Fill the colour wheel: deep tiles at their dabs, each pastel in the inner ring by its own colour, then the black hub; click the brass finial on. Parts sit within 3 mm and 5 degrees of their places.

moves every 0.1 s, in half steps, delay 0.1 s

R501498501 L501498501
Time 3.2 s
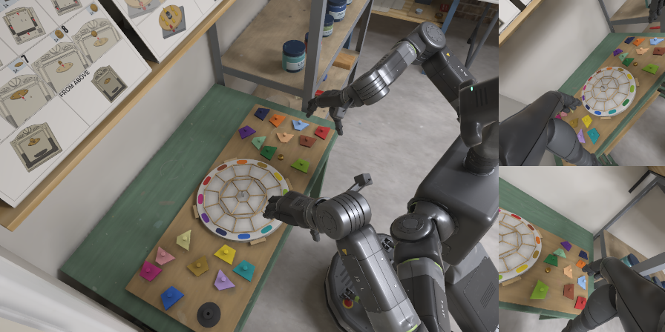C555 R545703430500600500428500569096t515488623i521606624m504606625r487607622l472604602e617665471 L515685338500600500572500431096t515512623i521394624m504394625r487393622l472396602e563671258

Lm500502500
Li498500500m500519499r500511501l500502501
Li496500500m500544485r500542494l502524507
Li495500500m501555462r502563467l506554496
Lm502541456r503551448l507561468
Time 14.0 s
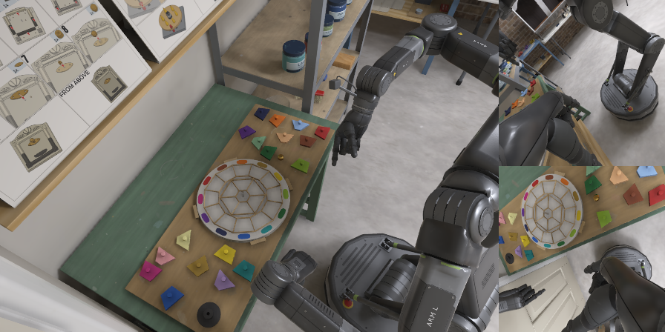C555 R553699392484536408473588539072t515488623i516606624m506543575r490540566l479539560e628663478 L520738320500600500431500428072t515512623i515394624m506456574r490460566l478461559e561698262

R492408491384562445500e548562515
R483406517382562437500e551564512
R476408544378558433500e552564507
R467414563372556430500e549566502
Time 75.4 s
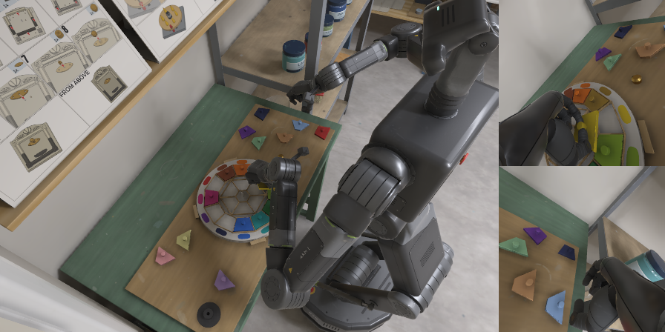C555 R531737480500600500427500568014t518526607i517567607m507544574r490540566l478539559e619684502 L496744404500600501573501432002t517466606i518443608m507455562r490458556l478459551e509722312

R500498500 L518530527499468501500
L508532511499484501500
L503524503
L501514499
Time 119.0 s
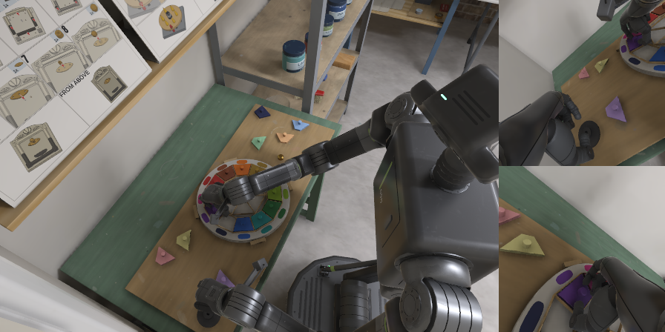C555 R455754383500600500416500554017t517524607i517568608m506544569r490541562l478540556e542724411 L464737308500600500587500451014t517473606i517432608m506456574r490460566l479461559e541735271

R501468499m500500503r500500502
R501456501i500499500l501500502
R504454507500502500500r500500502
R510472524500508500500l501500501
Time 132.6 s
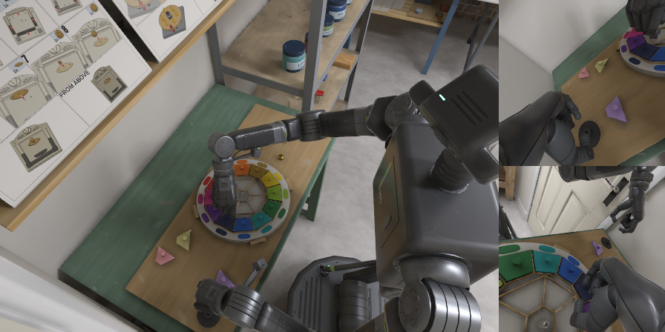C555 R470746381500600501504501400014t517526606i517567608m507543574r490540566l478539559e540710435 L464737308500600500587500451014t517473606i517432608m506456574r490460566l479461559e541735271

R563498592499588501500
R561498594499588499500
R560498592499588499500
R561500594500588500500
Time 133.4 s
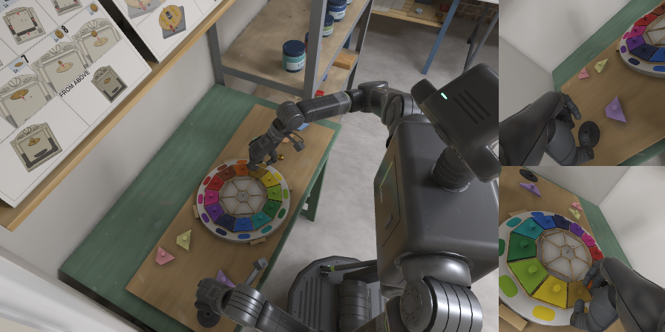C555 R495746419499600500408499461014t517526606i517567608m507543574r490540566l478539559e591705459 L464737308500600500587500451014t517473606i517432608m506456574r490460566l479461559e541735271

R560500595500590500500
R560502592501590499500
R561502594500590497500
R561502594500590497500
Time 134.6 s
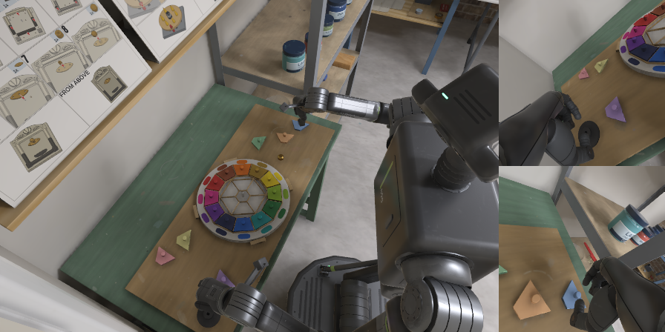C555 R531747476499600500484499599014t517526606i517567608m507543574r490540566l478539559e613717444 L465736308500600500587500451014t517473606i517432608m506456574r490460566l479461559e541735271

R506528506
R501518499
R500508497
R499502499
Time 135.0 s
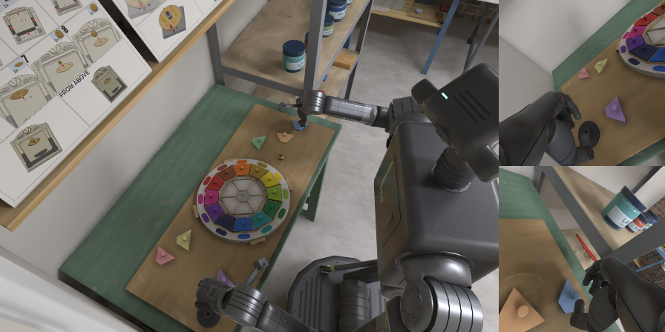C555 R533753479500600500495500600014t517526606i517567608m507543574r490540566l478539559e612719442 L465737308500600500587500451014t517473606i517432608m506456574r490460566l479461559e541735271

hold
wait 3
R499498496
R497498494
hold
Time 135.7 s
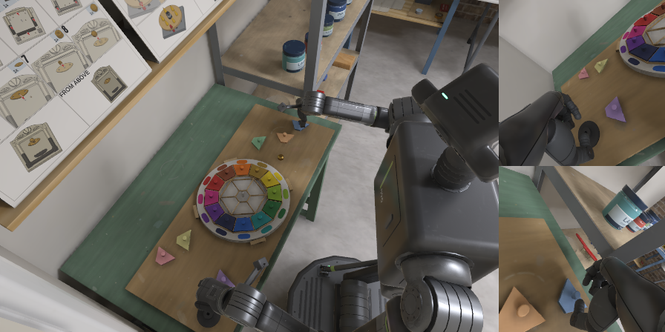C555 R533753479500600500495500600014t517526606i517567608m507543574r490540566l478539559e612719441 L465737308500600500587500451014t517473606i517432608m506456574r490460566l479461559e541735271

hold
R499498499
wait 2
R499506499
R499514496
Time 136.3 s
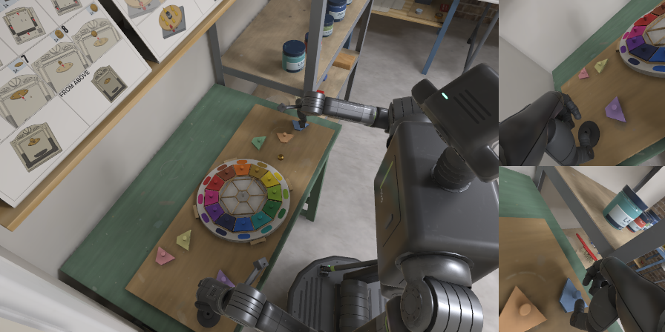C555 R533753478500600500495500600014t517526606i517567608m507543574r490540566l478539559e612720441 L465737308500600500587500451014t517473606i517432608m506456574r490460566l479461559e541735271

R499520496
R499520496
R499516499
R499512499
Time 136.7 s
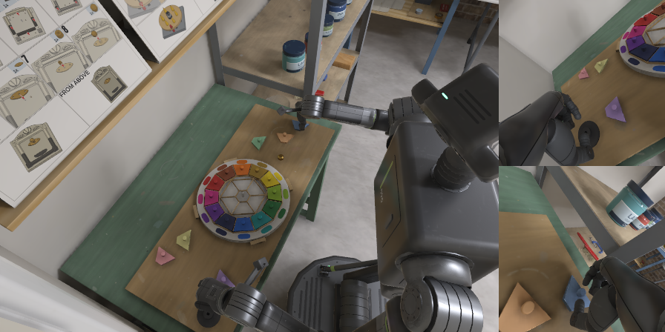C555 R533757478500600500495500600014t517526606i517567608m507543574r490540566l478539559e612720440 L465737308500600500587500451014t517473606i517432608m506456574r490460566l479461559e541735271

R499504499500502500500
hold
hold
R499498499t500503500i500497500
Rt501505500i501495500
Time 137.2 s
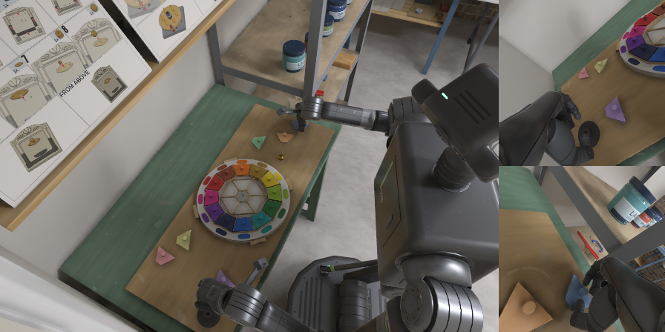C555 R533758478500600500496500600014t517526606i517567608m507543574r490540566l478539559e612721439 L465737308500600500587500451014t517473606i517432608m506456574r490460566l479461559e541735271

Ri501495500
Ri501495500
Ri500495500
Rt500501500i500495500
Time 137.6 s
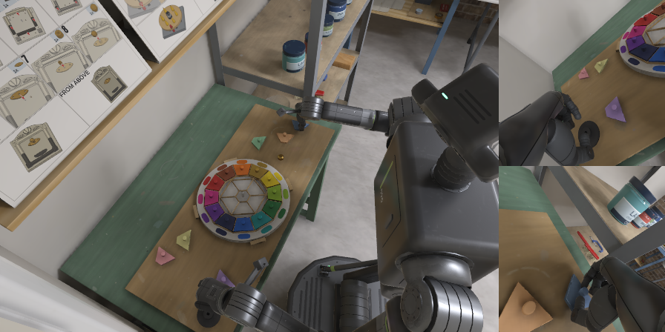C555 R533759478500600500496500600006t518531606i518561608m507543574r490540566l478539559e612721439 L465737308500600500587500451014t517473606i517432608m506456574r490460566l479461559e541735271

Rt500502500i501495500
Rt500504500i501495500
Rt500500499i500499499
Rt500502498i500497497m500500498r500500499l501500499
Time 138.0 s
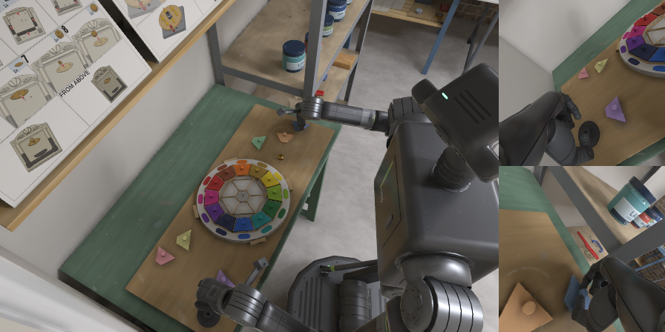C555 R533758478500600500496500600003t518533607i519557609m507543574r490540566l478539559e612721439 L465737308500600500587500451014t517473606i517432608m506456574r490460566l479461559e541735271

Rt501505497i501495496m500500497r500500497l501500497
Rm500500497
R500496497t500506498i501494498m500500497r500500497
R500486497m500500497r500500497l501500498
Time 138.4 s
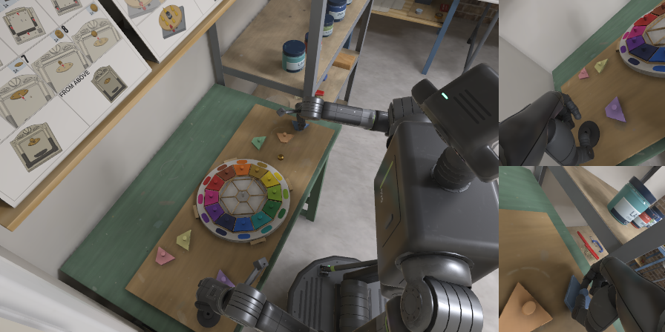C555 R533758478500600500496500600002t518534606i519557607m507544571r490540563l479540557e612721439 L465737308500600500587500451014t517473606i517432608m506456574r490460566l479461559e541735271

R499474496500498500500m500500497l501501498
R493452490500488500500m500500497r500500497l500500498e503482520
R486438477500476500500t501503499i501495498m500500497r500500497l500500498e507476527
R473438456500454500500t501501499i501497498m500500497r500501498l500500498e512470530
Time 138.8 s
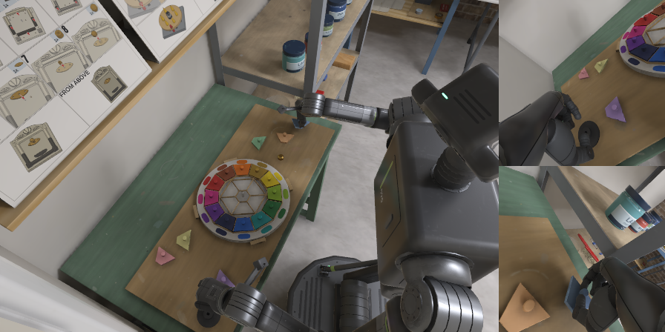C555 R532752477500600500491500600002t518534606i518557608m507544568r490540560l479540554e612720441 L464737308500600500587500451014t517473606i517432608m506456574r490460566l479461559e541735271

R464450437499436499500m500501498l500501499e518468527
R457466425500422500500m500501500r499502500e520466526
R454484422500418500500t499502499i500496498e518466524
R454498419500416500500t499503499i500495498r499501500e514466526
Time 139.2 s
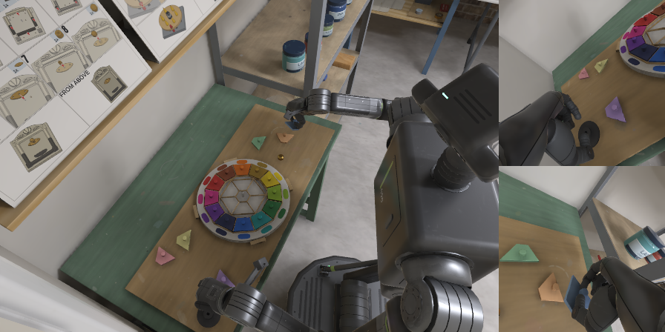C555 R525744465500600500449500586002t519534606i519558608m507545566r490541559l479541553e615713447 L465737308500600500587500451014t517473606i517432608m506456574r490460566l479461559e541735271

R453498420499414501500t500503498i501494497m500500499r500501499l500500499
R454500419497414500500t500504498m500500498r500501498l500501499
R453498420499416501500i501493497l500501498
R451500419499416501500t500505498m500500498r500501498
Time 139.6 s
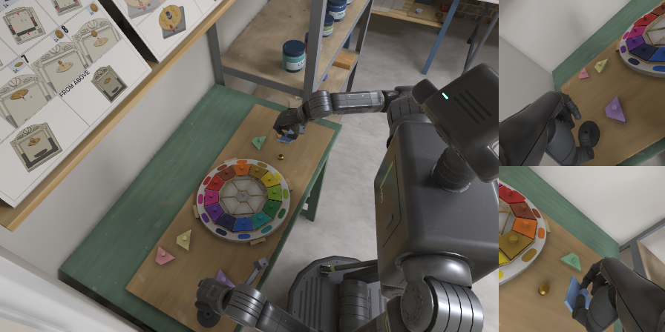C555 R516744449501600500410501543002t518534606i519557608m507545564r490543557l478541552e615706453 L465737308500600500587500451014t517473606i517432608m506456574r490460566l479461559e541735271

R451500419499414501500
R453498420499414501500i501494496
R453498420499416501500
R451498422499416501500e418492519
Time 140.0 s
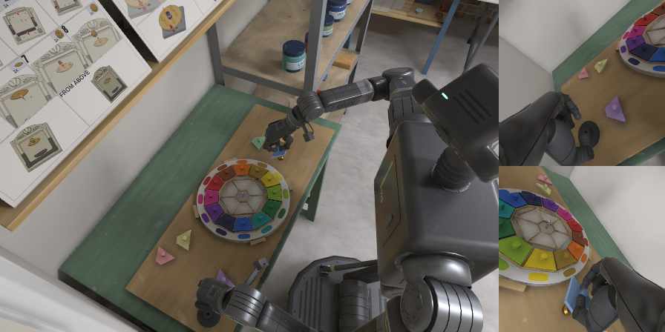C555 R507744433500600501401500486002t518534606i518557608m507545563r490543556l478542551e606697462 L465737308500600500587500451014t517473606i517432608m506456574r490460566l479461559e541735271

R451498422499416501500e412524499
R451498419497414500500e404546482
R451498419497416500500
R451496419499414501500
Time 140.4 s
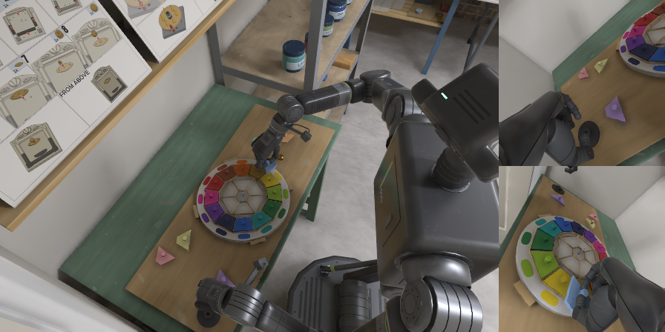C555 R498744418500600500424501435002t518534606i518557608m507545563r490543556l478542551e589699463 L464737308500600499587500451014t517473606i517432608m506456574r490460566l479461559e541735271

R453498418500414500500
R453498418500414500500
R453498418500416500500
R454496419499416501500
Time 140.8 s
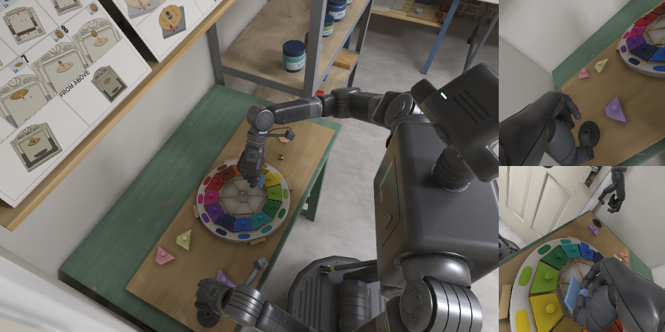C555 R489744402501600500473500404002t518534606i518557608m507545563r490543556l478542551e565707455 L464737308500600500587500451014t517473606i517432608m506456574r490460566l479461559e541735271

R457498422499418501500
R460504428500424500500
R465512436501434501500
R476522456501452501500
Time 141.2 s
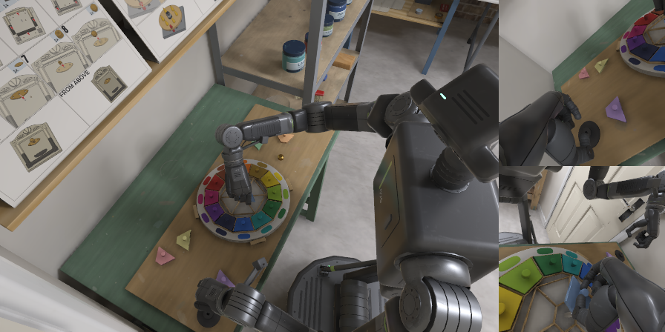C555 R480745387501600500527500404002t518534606i518557608m507545563r490543556l478542551e542707440 L464737308500600500587500451014t517473606i517432608m506456574r490460566l479461559e541735271

R487528473500470500500
R496528487500486500500
R500522494t501503498i501496498
R501512501t501502499i500497499m500500501r500499501l501500501
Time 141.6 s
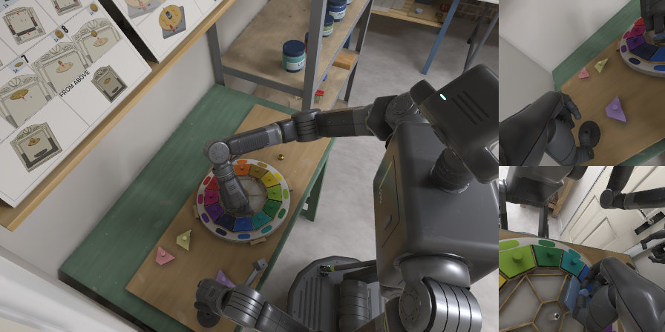C555 R477750382501600500545500411002t518534606i518557608m507545563r490543556l478542551e533706431 L464737308500600500587500451014t517473606i517432608m506456574r490460566l479461559e541735271

Rm500500502r500499502l501499502
Rm500500503
Rr500499502l500499502
hold
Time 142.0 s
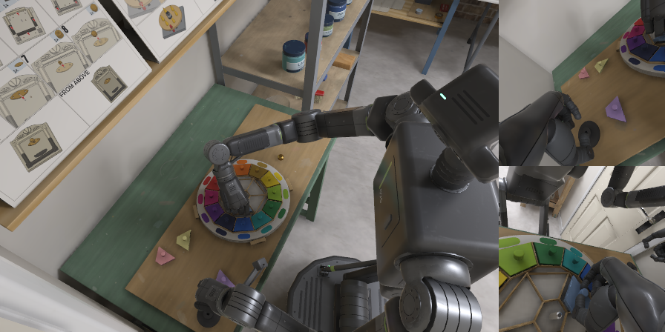C555 R477751382500600500545500411002t518534606i518557609m507545566r490542558l479541553e533707430 L464737308500600500587500451014t517473606i517432608m506456574r490460566l479461559e541735271

hold
hold
R504498501
hold
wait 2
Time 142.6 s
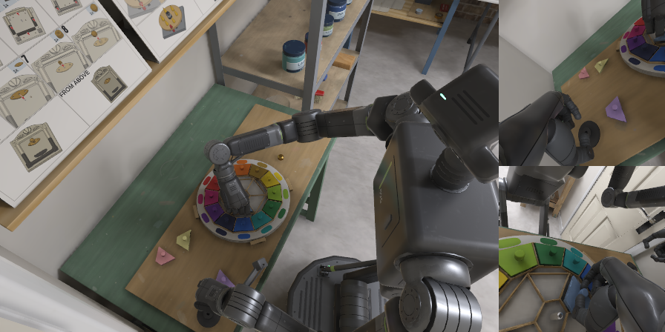C555 R477751383500600500545500411003t518534606i518557609m507545566r490541559l478541554e533707431 L464737308500600500587500451014t517473606i517432608m506456574r490460566l479461559e541735271

R506498497500498500500
R509498497500496500500
R509500497
R506502500
R503506500
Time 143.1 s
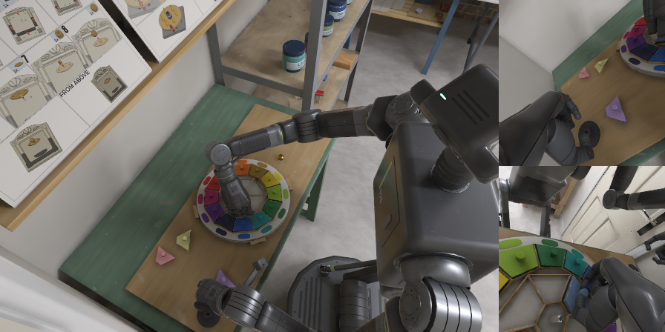C555 R478752382500600500547500411003t518534606i518557609m507545566r490541559l478541554e533707431 L464737308500600500587500451014t517473606i517432608m506456574r490460566l479461559e541735271

R501510501
R501510499
R501508499
hold
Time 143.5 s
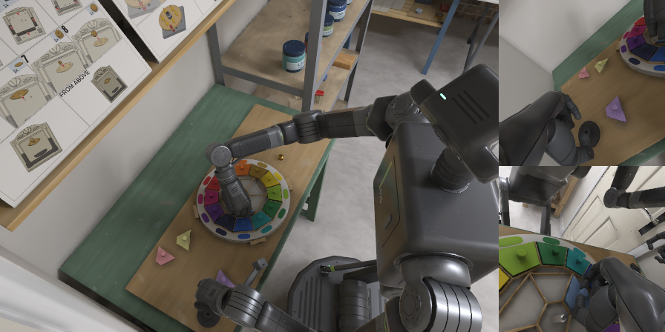C555 R478754382500600500546500411003t518534606i518557609m507545566r490541559l478541554e534708430 L464737308500600500587500451014t517473606i517432608m506456574r490460566l479461559e541735271

hold
Ri501496498m500499501
hold
Rt500503498i501495497m500500499r500501499l500500499
Rt500502499i500497499r500500499
Rt500500501i500500501m500501500r500499500l500500501
Rt500499500i500501500r500499501l500500501
Rt500498500i500502500m500500501
Rt500497499i500502499
Rt500497500i499503500
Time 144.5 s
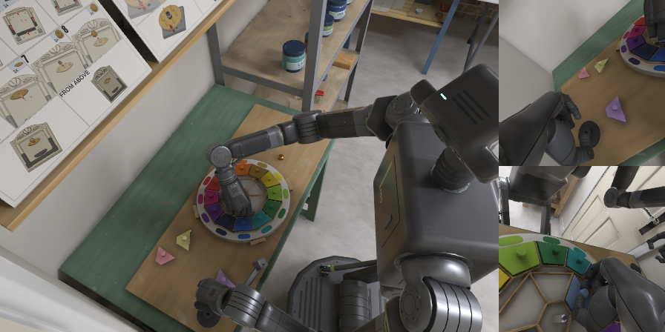C555 R478754382500600500547500411004t519532607i518558608m507545566r490541559l478540554e534708430 L464737308500600500587500451014t517473606i517432608m506456574r490460566l479461559e541735271

Rt499493501i499509500m500499503r500500502l500500502
Rt499496500i499508500m500499505r500499504l501498503
Rm499500505r500499504
Rm499500504r500500504l501499503
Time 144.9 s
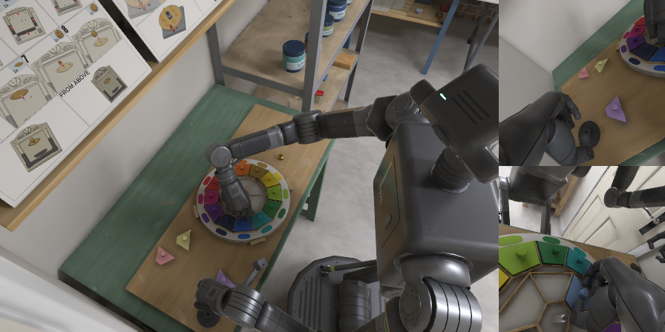C555 R478754382500600500547500411014t518526607i517566608m507544569r490541561l478540556e534708430 L464737308500600500587500451014t517473606i517432608m506456574r490460566l479461559e541735271

R503490500m500500503r500500502
R503478500m500500502r500500502
R501464501l500500501
R500454500l500500501
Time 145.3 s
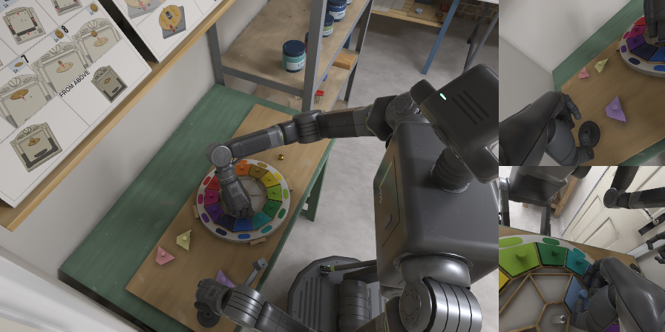C555 R478753382500600500547500411015t518526606i517568608m506544574r490540565l479539558e534708431 L464737308500600500587500451014t517473606i517432608m506456574r490460566l479461559e541735271

R500452500500506500500
R501458501500516500500
R503458503500534500500
R501446504500556500500
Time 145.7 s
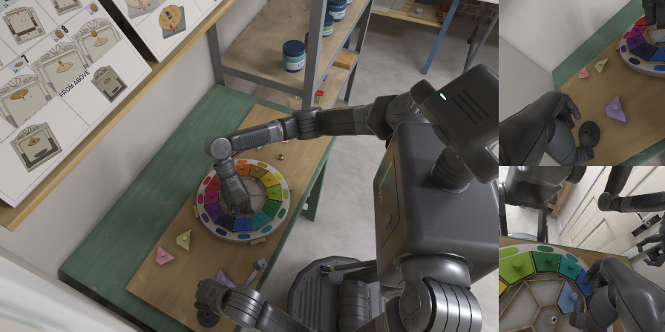C555 R478744382500600500542500409015t518526606i517568608m506544574r490540566l479539559e533706433 L464737308500600500587500451014t517473606i517432608m506456574r490460566l479461559e541735271

R500448506500574500500
R501468507499584501500
R501492507500586500500
R501498507500588500500
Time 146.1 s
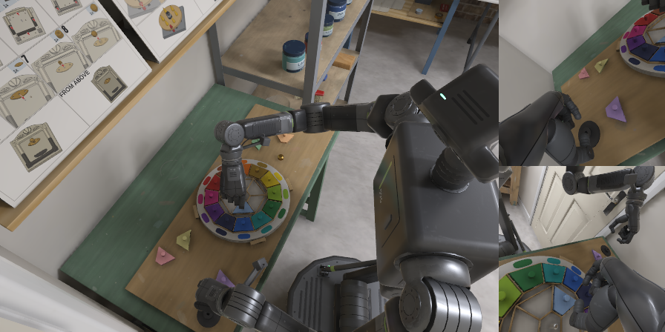C555 R478736383500600500506500400015t518526606i517568608m506544574r490540566l479539559e541707440 L464737308500600500587500451014t517473606i517432608m506456574r490460566l479461559e541735271

R500498506500588500500
R501498504499586501500
R500498506499586501500
R500498506500586500500
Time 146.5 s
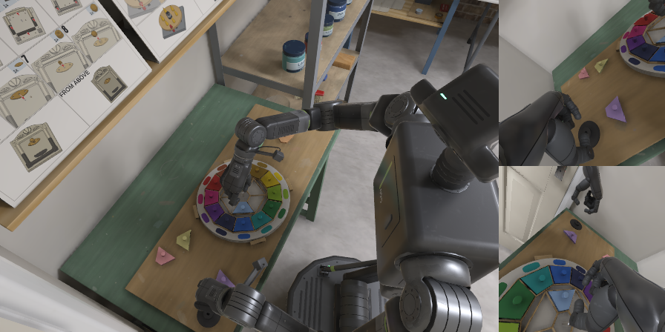C555 R478736385500600500442500419015t518526606i517568608m506544574r490540566l479539559e552711444 L464737308500600500587500451014t517473606i517432608m506456574r490460566l479461559e541735271

R499498504500582500500
R500498503500576500500
R500498503500560500500
R500500503500540500500
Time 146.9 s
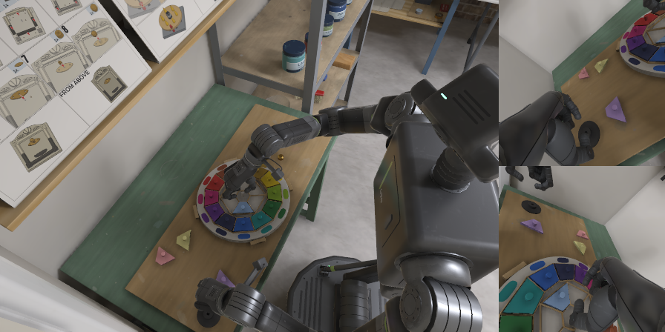C555 R477736386500600500410500456015t518526606i517568608m506544574r490540566l479539559e556716442 L464737308500600500587500451014t517473606i517432608m506456574r490460566l479461559e541735271

R500500500500522500500
R501506499501510499500
R501506499
hold
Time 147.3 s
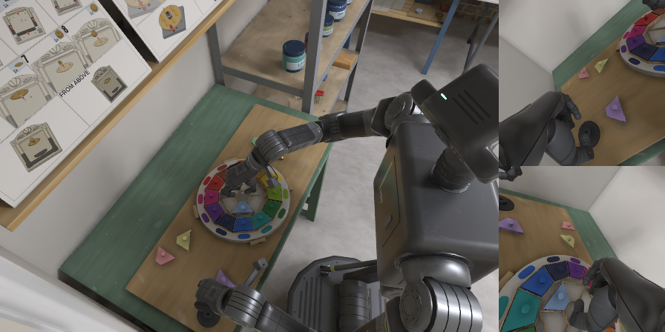C555 R477736387500600499402500481015t518526606i517568608m506544574r490540566l479539559e556719439 L464737308500600500587500451014t517473606i517432608m506456574r490460566l479461559e541735271

hold
hold
B500498497
B501493488
B503486474
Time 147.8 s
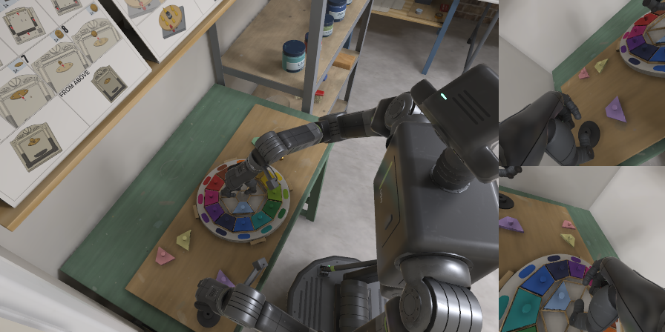C555 R477737387500600500402500482015t518526606i517568608m506544574r490540566l479539559e556719439 L464737308500600500587500451014t517473606i517432608m506456574r490460566l479461559e541735271

B504479459
B505472447
B505466436
B505462429
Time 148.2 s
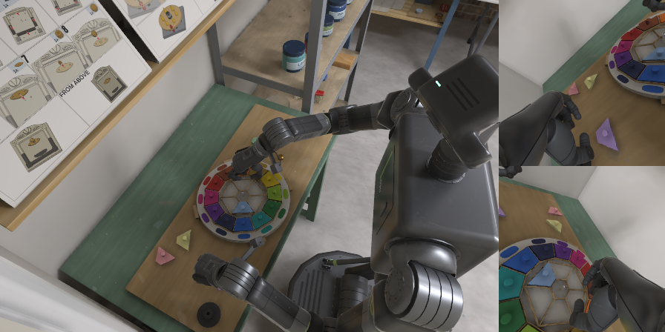C555 R482737401500600500401500490015t518526606i517568608m506544574r490540566l479539559e568719449 L462737324500600500583500444014t517473606i517432608m506456574r490460566l479461559e534735284

B505459424
B506458422
B506459423
B505461427
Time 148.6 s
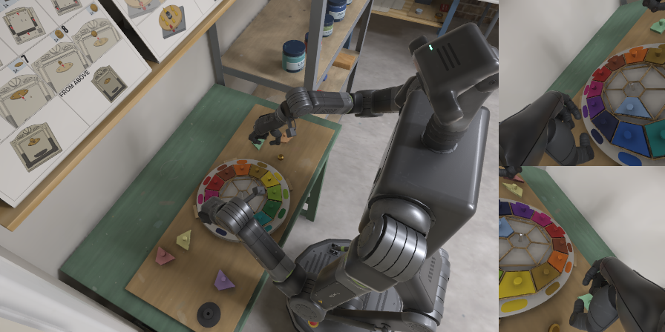C555 R501737442500600500401500513015t518526606i517568608m506544574r490540566l479539559e593719466 L464737371500600500567500426014t517473606i517432608m506456574r490460566l479461559e525735311

B505464433
B504469441
B504475452
B503482465
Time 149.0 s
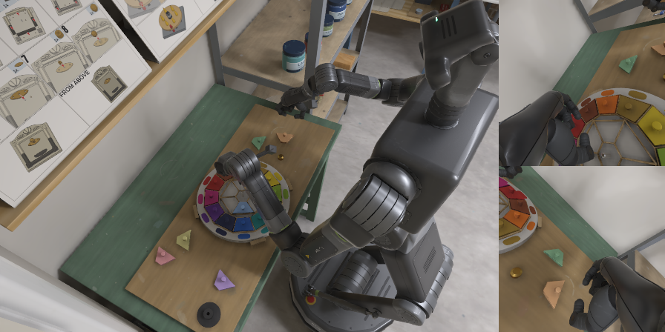C555 R522737468500600500405500531015t518526606i517568608m506544574r490540566l479539559e619719476 L473737405500600500553500415014t517473606i517432608m506456574r490460566l479461559e522735338

B502490480
hold
hold
hold
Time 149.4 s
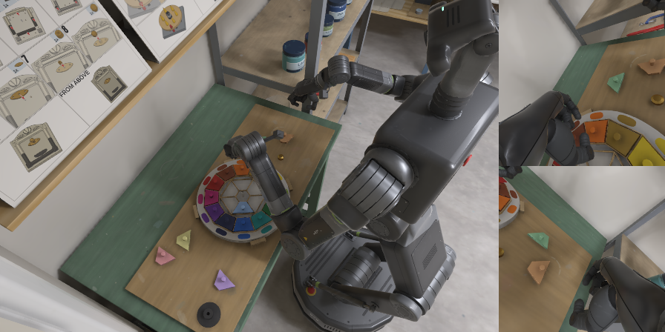C555 R534737479500600499408500539015t518526606i517568608m506544574r490540566l479539559e628719478 L479737421500600500545500411014t517473606i517432608m506456574r490460566l479461559e522735347

hold
hold
hold
hold
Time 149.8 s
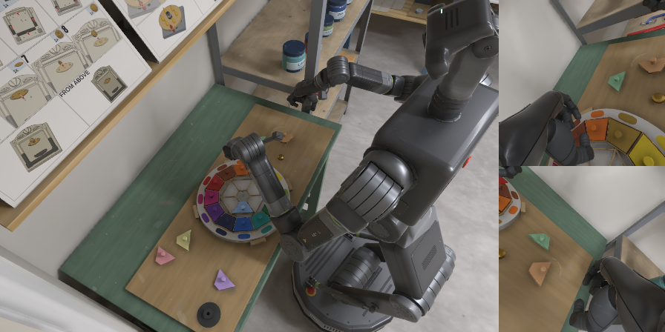C555 R533737479500600500408500539015t518526606i517568608m506544574r490540566l479539559e628719478 L479737420500600500545500411014t517473606i517432608m506456574r490460566l479461559e522735347

hold
R483518483500488500500 L497500480500510500500
R464538466501476501500 L495506460500522500500
R438552443501460501500 L488514425500540500500
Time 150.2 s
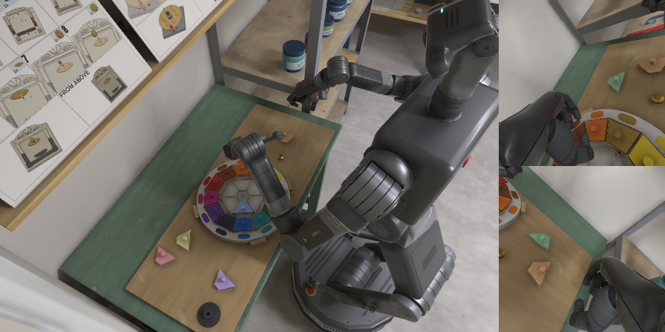C555 R533738478500600500407500537015t518526606i517568608m506544574r490540566l479539559e627719478 L479737420500600500543500410014t517473606i517432608m506456574r490460566l479461559e522735346

R423550430500450500500 L484518395500556500500
R433544437500456500500 L478518375501568499500e477478391
R455538457501470501500 L478520370500574497500e477470397
R480530480500484503500 L481520367499576499500e477464405
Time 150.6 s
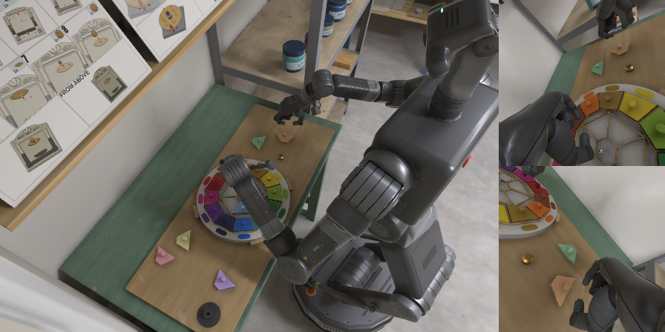C555 R520748467501600500400501509015t518526606i517568608m506544574r490540566l479539559e618721475 L476740402499600500511500401014t517473606i517432608m506456574r490460566l479461559e518732328

R494520494 L484520370500576500500e470450398
R501510501 L483518368500576500500e461430389
L481516370499574499500e453404384
R501500501500500500500 L478510367499574499500e451390394
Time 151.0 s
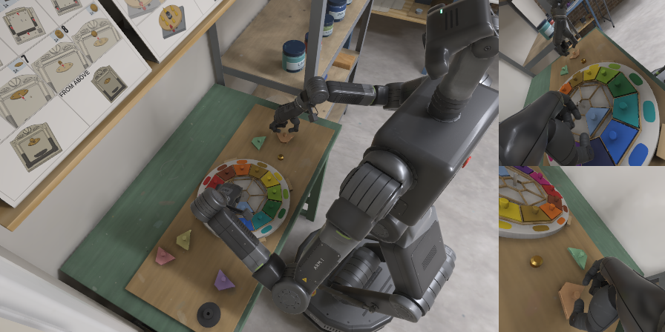C555 R517753464500600500400500501015t518526606i517568608m506544574r490540566l479539559e617722474 L472744376499600501460500408014t517473606i517432608m506456574r490460566l479461559e513723308

L480504368499574499500e451378408
L481498370499574499500e453368423
L481498373499574499500e457366439
L483502382500568500500e465386462
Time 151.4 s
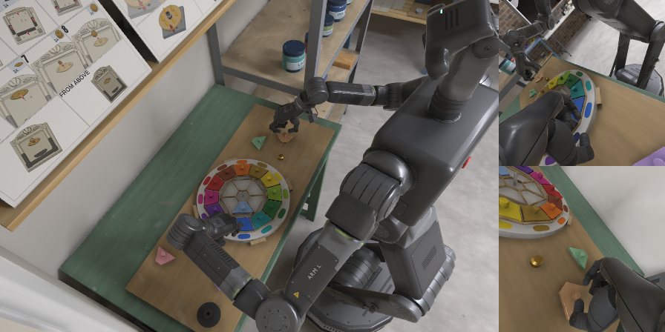C555 R517753464500600500400500501015t518526606i517568608m506544574r490540566l479539559e617722474 L468746350500600500421500439014t517473606i517432608m506456574r490460566l479461559e503700289

L485510399500558500500e475418480
L491520428500542500500
L495530455497528500500
L499528479499514501500
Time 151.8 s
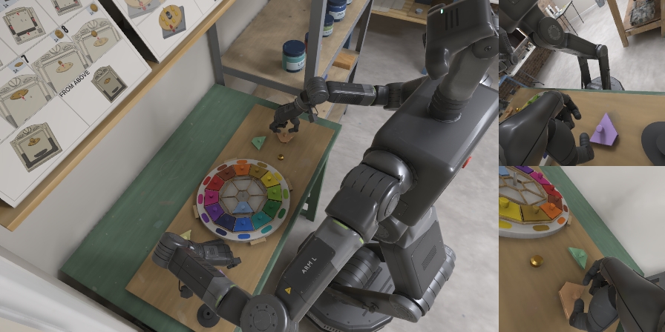C555 R517753464500600500400500501015t518526606i517568608m506544574r490540566l479539559e617722474 L464748329500600501403500475014t517473606i517432608m506456574r490460566l479461559e498682283

L500522494499506501500
hold
hold
L501498501
